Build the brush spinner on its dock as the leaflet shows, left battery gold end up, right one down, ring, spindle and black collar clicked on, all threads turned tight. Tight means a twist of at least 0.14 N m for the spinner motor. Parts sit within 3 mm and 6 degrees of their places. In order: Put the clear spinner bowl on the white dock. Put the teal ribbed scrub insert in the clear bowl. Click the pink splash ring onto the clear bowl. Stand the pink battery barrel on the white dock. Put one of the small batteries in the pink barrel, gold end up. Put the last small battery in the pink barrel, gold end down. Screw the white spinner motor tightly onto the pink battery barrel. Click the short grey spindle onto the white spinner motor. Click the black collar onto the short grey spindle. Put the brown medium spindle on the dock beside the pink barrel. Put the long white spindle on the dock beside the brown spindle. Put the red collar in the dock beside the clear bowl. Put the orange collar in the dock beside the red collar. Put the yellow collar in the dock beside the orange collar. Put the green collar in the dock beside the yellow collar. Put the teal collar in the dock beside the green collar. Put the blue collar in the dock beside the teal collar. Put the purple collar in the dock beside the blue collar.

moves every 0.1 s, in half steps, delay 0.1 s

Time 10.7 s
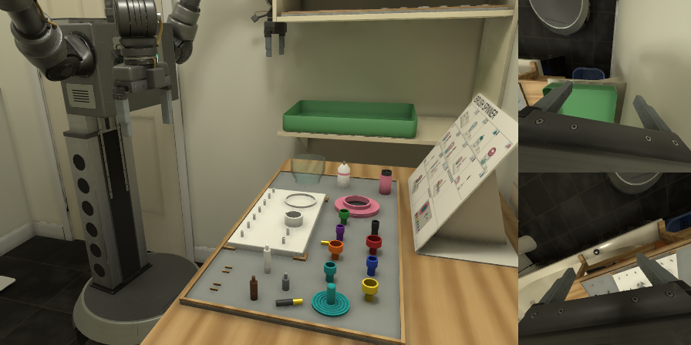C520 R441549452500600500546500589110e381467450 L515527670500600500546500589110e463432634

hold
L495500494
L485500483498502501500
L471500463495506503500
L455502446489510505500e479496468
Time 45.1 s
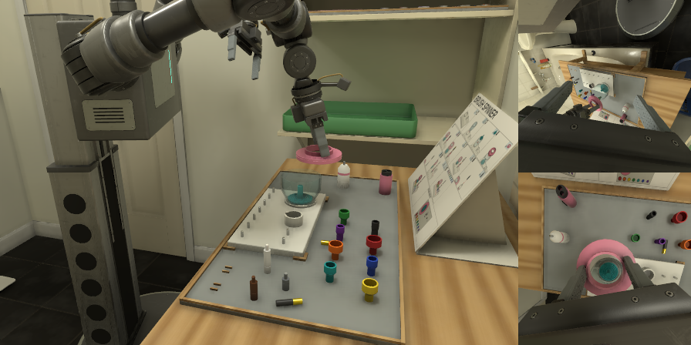C520 R532570478527596502505500400067e500481422 L487529551493580441553553566110e458431561

R456534506e506510508
R479536504
R494528501
R497516499
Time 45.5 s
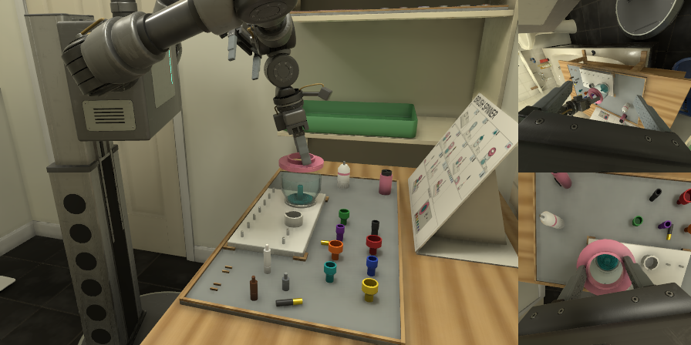C520 R526577479526597501505500400067e502484423 L488529551493580441553553566110e457431561

R500506500
R500502500
hold
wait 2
R500508500
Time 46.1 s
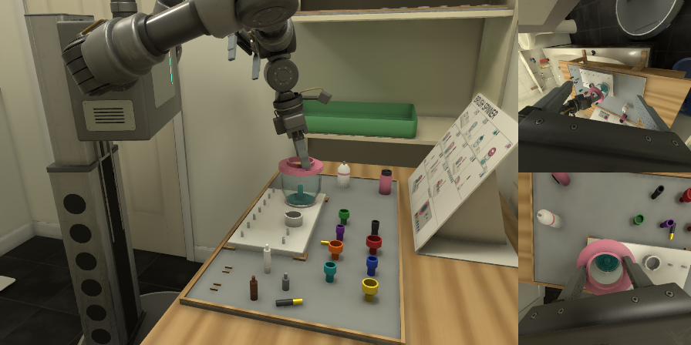C520 R526578479526597502505500400067e502485423 L488529551493580441553553566110e457431561

R500518500
R500522500
R502518499
R502516499
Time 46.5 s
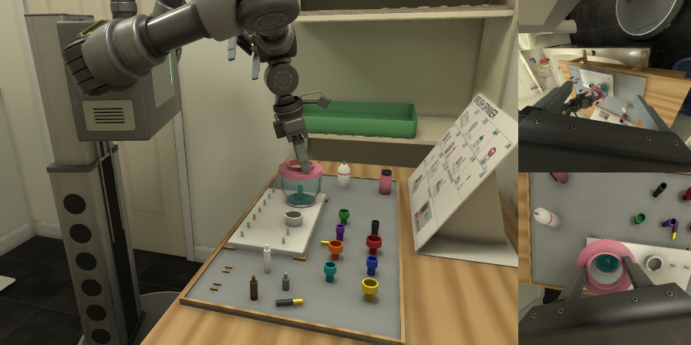C520 R526581479526597502505500400067e503488424 L488529551493580441553553566110e457431561

R500516500
hold
hold
hold
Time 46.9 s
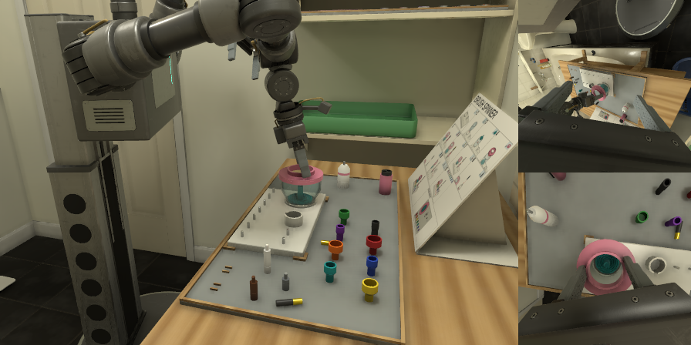C520 R526583479526597502505500400067e504489424 L488529551493580441553553566110e457431561

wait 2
R500504500
R500510500
R500514500
R502516499
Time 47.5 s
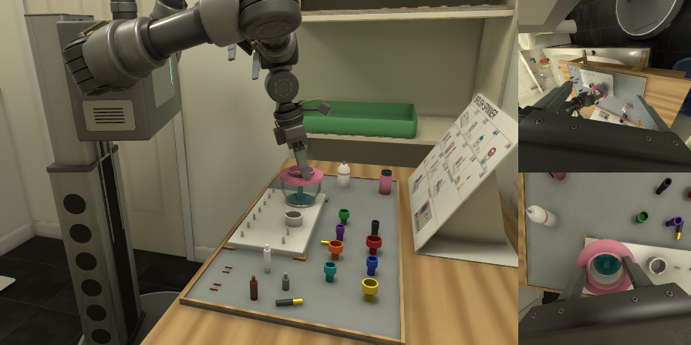C520 R526584479526597502505500400067e504490424 L487529551493580441553553566110e457431561

R502520499
R502524499
R502528499
R504532498
